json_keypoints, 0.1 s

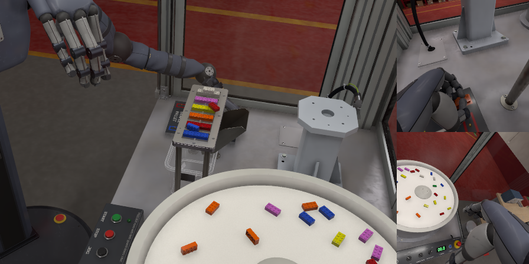R 610 -10 1381, 0 0 -100, 100 0 0, 96, tips 15 -12 123, 21 106 124, 4 106 125, -13 107 122, -28 104 102. L 355 646 740, 30 -38 -87, -79 -62 0, 0, tips 18 -37 105, 19 -54 107, 6 -43 73, -10 -41 65, -21 -39 59. Base. Camera 1146 -297 1721, -55 56 -62, 68 73 6
{"right": {"points": [610.3, -10.3, 1501.3, 552.3, -10.3, 1381.4, 668.3, -10.3, 1381.3], "thumb": [14.9, -12.0, 123.1], "index": [21.1, 105.6, 124.2], "middle": [4.0, 106.3, 125.3], "ring": [-12.5, 106.7, 121.6], "little": [-28.1, 104.3, 102.2]}, "left": {"points": [319.6, 691.9, 844.9, 347.5, 639.7, 740.1, 363.3, 652.0, 740.1], "thumb": [17.7, -37.2, 105.3], "index": [19.4, -53.5, 106.9], "middle": [6.1, -43.2, 73.5], "ring": [-10.0, -40.6, 65.3], "little": [-21.4, -38.9, 59.3]}, "base": [0.0, 0.0, 0.000]}

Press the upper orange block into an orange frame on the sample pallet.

{"left": {"points": [319.7, 692.0, 840.7, 347.4, 639.7, 735.9, 363.6, 652.3, 735.8], "thumb": [18.7, -43.2, 102.3], "index": [20.4, -48.5, 103.9], "middle": [6.1, -43.2, 71.5], "ring": [-10.0, -40.6, 63.3], "little": [-21.4, -38.9, 57.3]}}
